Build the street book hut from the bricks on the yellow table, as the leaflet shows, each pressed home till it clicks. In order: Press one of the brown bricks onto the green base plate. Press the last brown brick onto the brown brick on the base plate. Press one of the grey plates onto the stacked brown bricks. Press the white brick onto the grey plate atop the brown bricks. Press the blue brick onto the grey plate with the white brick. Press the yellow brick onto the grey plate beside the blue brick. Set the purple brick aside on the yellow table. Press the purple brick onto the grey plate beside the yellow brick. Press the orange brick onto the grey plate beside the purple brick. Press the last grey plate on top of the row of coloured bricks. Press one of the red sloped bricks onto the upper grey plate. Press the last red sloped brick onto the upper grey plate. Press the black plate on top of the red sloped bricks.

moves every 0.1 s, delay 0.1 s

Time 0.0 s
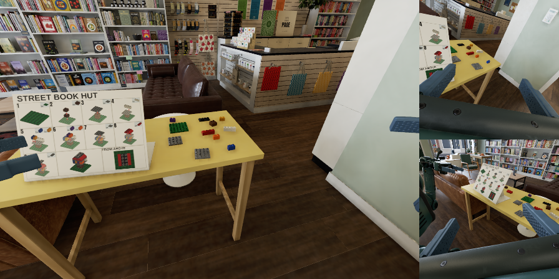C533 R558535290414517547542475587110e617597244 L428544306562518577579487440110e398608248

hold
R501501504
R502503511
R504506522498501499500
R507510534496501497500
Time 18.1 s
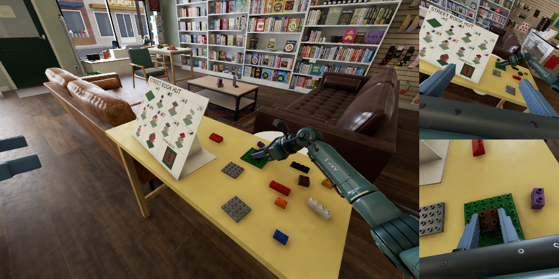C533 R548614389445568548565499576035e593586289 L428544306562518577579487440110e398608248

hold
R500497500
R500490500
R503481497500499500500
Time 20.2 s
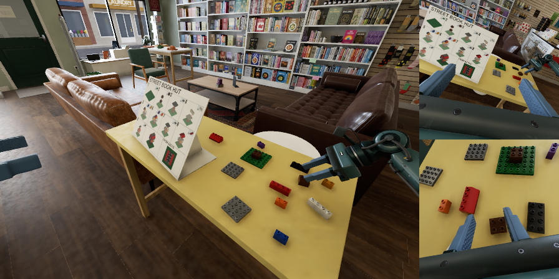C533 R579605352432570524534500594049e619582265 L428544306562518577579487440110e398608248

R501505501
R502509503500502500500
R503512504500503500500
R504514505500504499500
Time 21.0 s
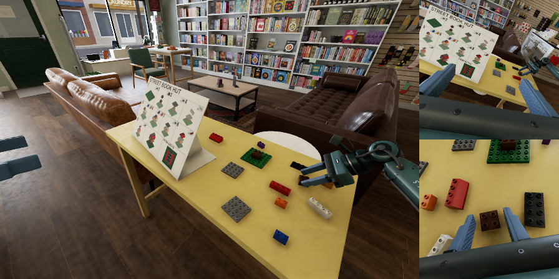C533 R581614354434570527538500592049e617585265 L428544306562518577579487440110e398608247

hold
R500501500
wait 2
R500500500500500500460
R500500500500500500460
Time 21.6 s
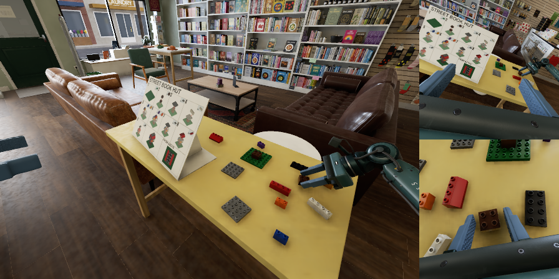C533 R581615354434570527538500592049e617585264 L428544306562518577579487440110e398608248

R500500500500500500460
R500500500500500500462
hold
hold
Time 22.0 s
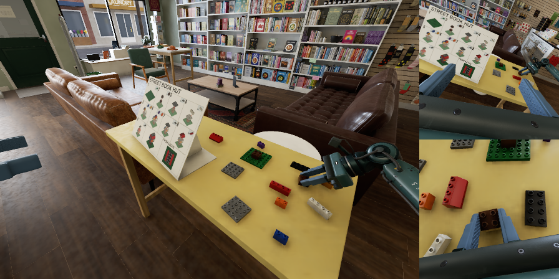C533 R581615354434570527538500592031e617585264 L428544306562518577579487440110e398608248

R500499500
R500493500
R498484501500501500500
R491475509500503500500
R483470518500505500500
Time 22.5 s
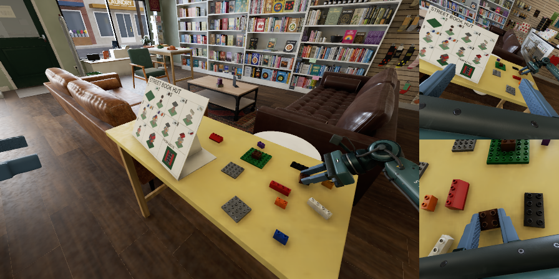C533 R581612354434570528539500592030e618584265 L428544306562518577579487440110e398608248

R474475527500508500500e485499523
R468483533501510500500
R465490536501510500500
R465494537500509500500
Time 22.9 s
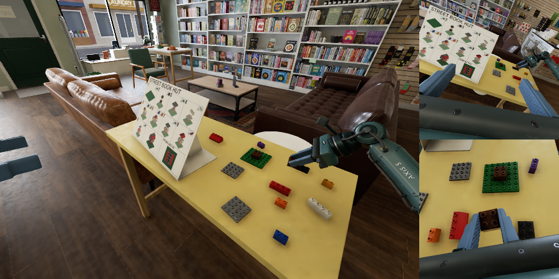C533 R570601366438570535549500587030e612583274 L428545306562518577579487440110e399608247

R465498537500510500500
R466502535501510500500
R472508530501508500500
R479512524500506500500
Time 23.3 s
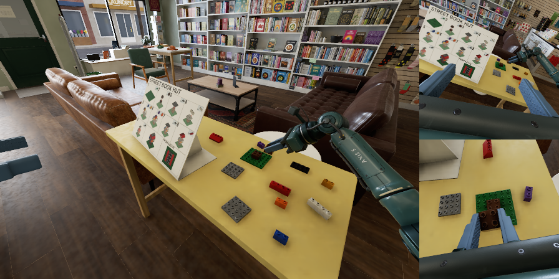C533 R554600382444570544561499579030e600582287 L428545306562518577579487440110e399608247

R488513514
R495512505
R499507501
hold
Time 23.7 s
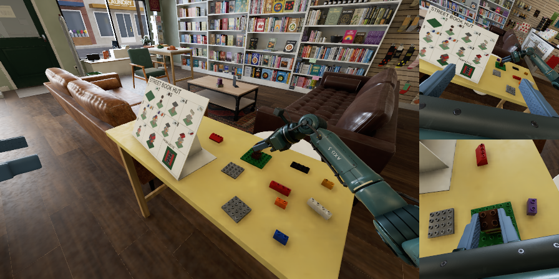C533 R548605389446570547565499576030e594582291 L428545306562518577579487440110e399608247

hold
R501502500
R501504500
R501505499
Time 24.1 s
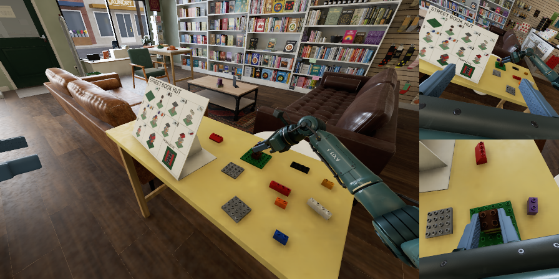C533 R548606389446570547565499576030e593583291 L428545306562518577579487440110e399608247

R500504499
R500503500
R500503500
R500502500
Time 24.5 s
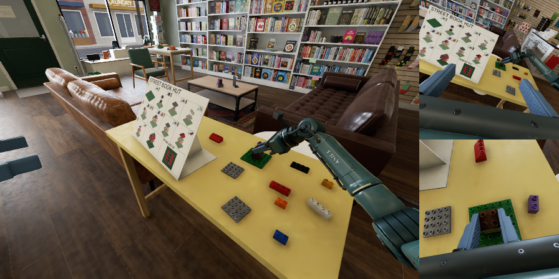C533 R548608389446570547565499576030e594583291 L428545306562518577579487440110e399608247

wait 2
R500503500
R500506500
R501508500499500499500
R501510499498500499500
R501513499
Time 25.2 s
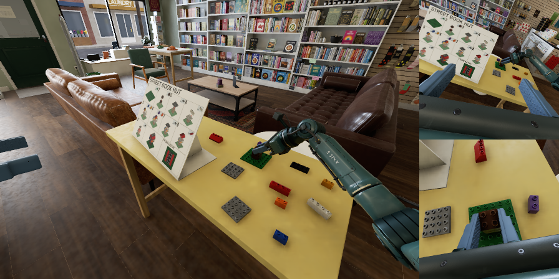C533 R548608389446570547565499576030e594584291 L428545306562518577579487440110e399608248

R501514499497500499500
R501513499
hold
R501511499
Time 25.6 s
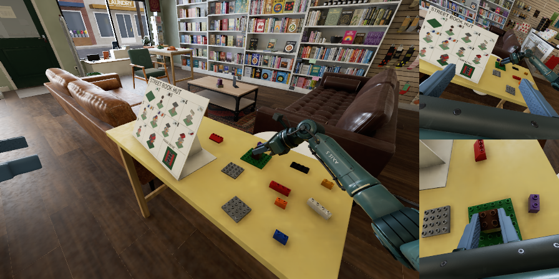C533 R548609389446570547565499576030e593584291 L428545306562518577579487440110e399608248

R501509499499500499500
R501506499
R500504500
R500502500500500499500
R500501500
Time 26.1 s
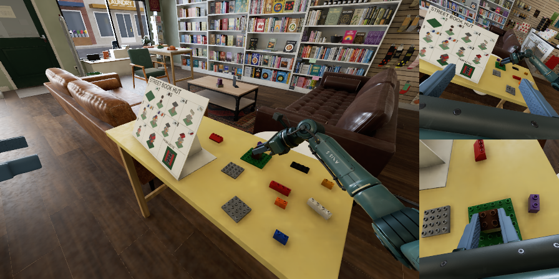C533 R548609389446570547565499576030e593583291 L428545306562518577579487440110e399608248

hold
hold
R500501500500500500540
R500501500500500500540
R500500500500500500540
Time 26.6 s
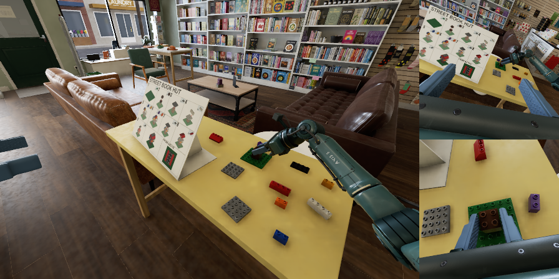C533 R548609388446570547565499576040e593584290 L428545306562518577579487440110e399608247

R500499500500500500537
hold
hold
hold
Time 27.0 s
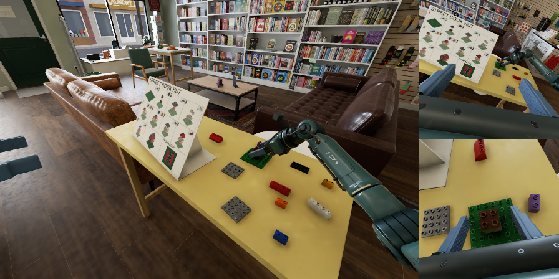C533 R548609388446570547565499576076e593584290 L428545306562518577579487440110e399608247

hold
R500497500
R500490500
R496480496
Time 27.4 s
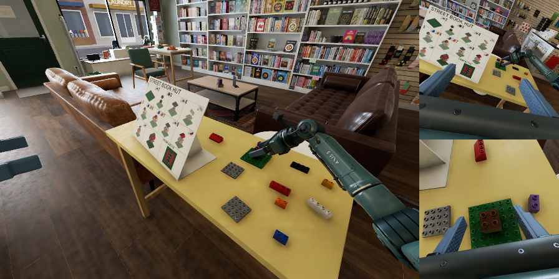C533 R548608388446570547565499576082e594583290 L428545306562518577579487440110e399608247

R488472490
R477475483e502502498
R467487476501500500500e500510494
R462499472e499514491
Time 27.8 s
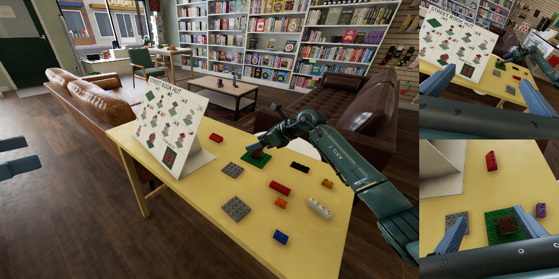C533 R541597383446570547565499576082e595582290 L428544306562518577579487440110e398608248

R461505471e497515491
R466512475500499501500
R474518481
R484519488
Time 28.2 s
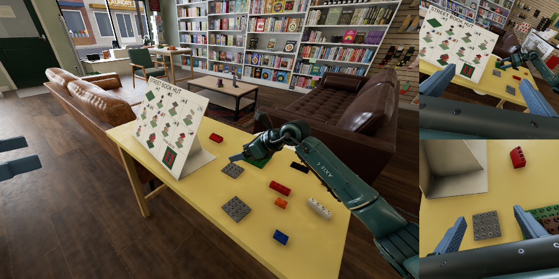C533 R525601371446569548565498576082e594589287 L428545306562518577579487440110e399608247

R493515495
R498509499
R500505499
R500501500501500500500
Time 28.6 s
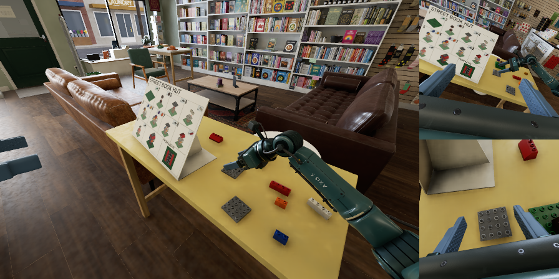C533 R522606369445569548565498576082e593592284 L428544306562518577579487440110e399608247

hold
hold
hold
R500504500
R500508501
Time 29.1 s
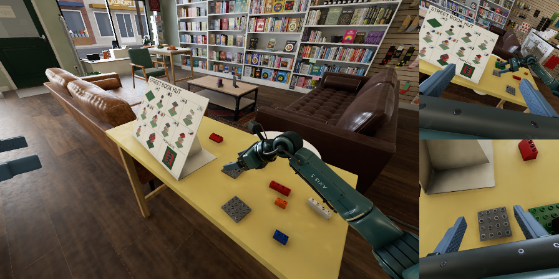C533 R522606369445568548565498576082e593592284 L428544306562518577579487440110e399608247

R499513502
R498515503500501501500
R499515502
R500513501
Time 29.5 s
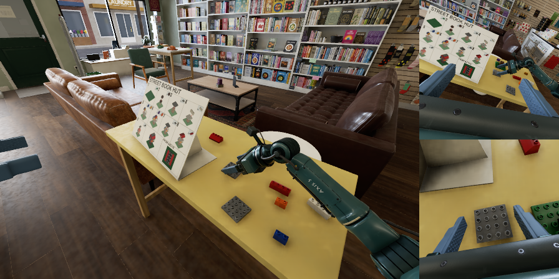C533 R521612370445568549565498576082e592594283 L428545306562518577579487440110e399608247

R500509500
R500506500
R500503500
hold
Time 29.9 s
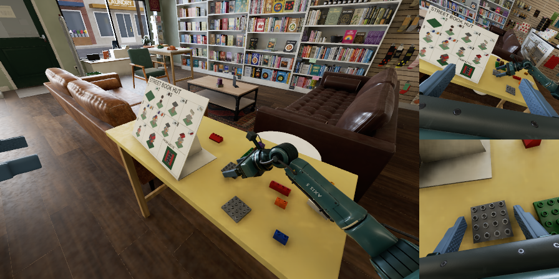C533 R521616370445568549565498576082e592596282 L428545306562518577579487440110e399608247

hold
R500500500500500500460
R500500500500500500460
R500500500500500500460
R500500500500500500460
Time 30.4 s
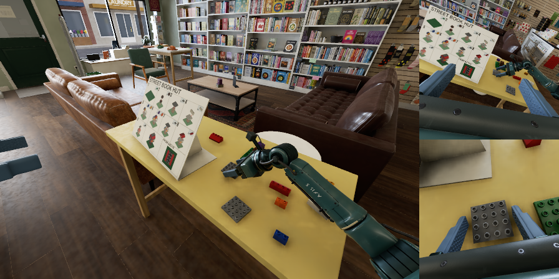C533 R521616370445568549565498576071e592596282 L428545306562518577579487440110e399608247

R500500500500500500460
R500500500500500500490
R500499500500500500490
R500493500500500500490
R501486500
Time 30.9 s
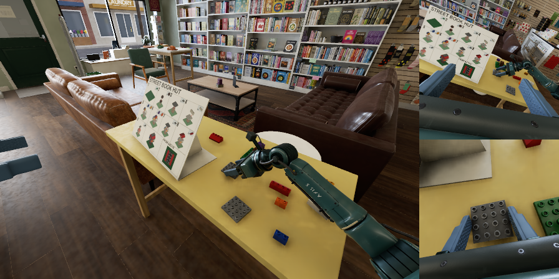C533 R521616370445568549565498576063e592596282 L428545306562518577579487440110e399608247

R508477502
R517470504
R527472506
R535478507
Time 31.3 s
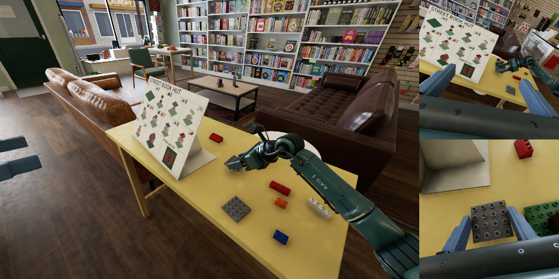C533 R525606371445568549565498576063e594592284 L428545306562518577579487440110e399608247

R540484509
R542488510
R542493510
R541496509
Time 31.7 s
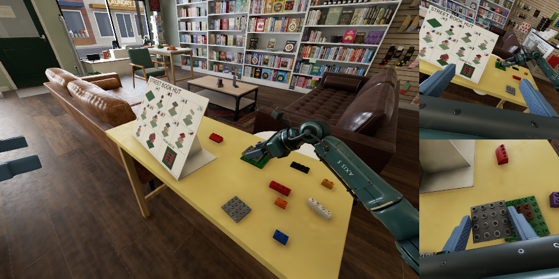C533 R542599375445568549565499576063e601586283 L428545306562518577579487440110e399608247

R535502508e506497498
R527508507
R515511504
R506509501
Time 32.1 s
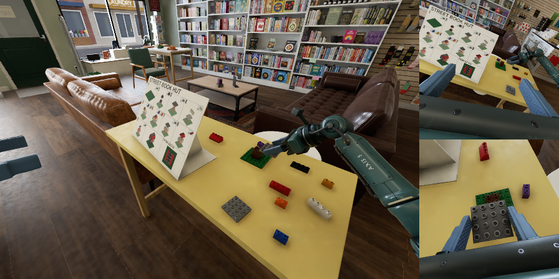C533 R558599378445568548565499576063e605584282 L428544306562518577579487440110e398608248

R501506500
hold
hold
hold
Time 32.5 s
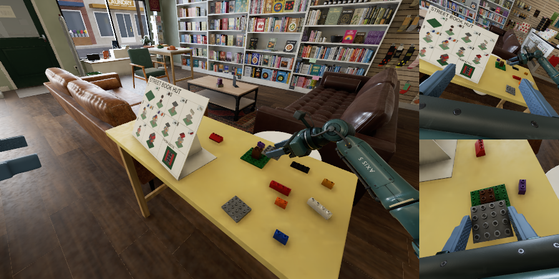C533 R559602379445568549565498576063e605585281 L428544306562518577579487440110e398608248

hold
hold
hold
R499500501
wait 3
R493500507
